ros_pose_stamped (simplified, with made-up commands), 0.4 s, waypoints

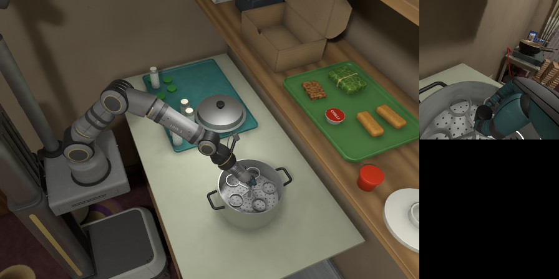R 571 -317 959, 49 9 -87, 16 -99 0, 12, tips 12 22 104, 13 54 105, 6 38 53. Base. Camera 192 -879 1952, 24 60 -76, 93 -38 -1
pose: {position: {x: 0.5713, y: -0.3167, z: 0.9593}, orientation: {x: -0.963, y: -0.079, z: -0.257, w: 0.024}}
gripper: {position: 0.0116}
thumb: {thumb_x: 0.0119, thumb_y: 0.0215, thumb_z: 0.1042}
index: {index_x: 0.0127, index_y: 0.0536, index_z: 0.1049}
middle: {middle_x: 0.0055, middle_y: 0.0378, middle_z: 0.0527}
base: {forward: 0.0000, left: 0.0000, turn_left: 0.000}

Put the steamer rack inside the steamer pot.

pose: {position: {x: 0.5714, y: -0.3163, z: 0.9336}, orientation: {x: -0.963, y: -0.079, z: -0.258, w: 0.023}}
gripper: {position: 0.0122}
thumb: {thumb_x: 0.0119, thumb_y: 0.0203, thumb_z: 0.1043}
index: {index_x: 0.0127, index_y: 0.0548, index_z: 0.1050}
middle: {middle_x: 0.0055, middle_y: 0.0379, middle_z: 0.0526}
base: {forward: -0.0001, left: 0.0000, turn_left: 0.000}
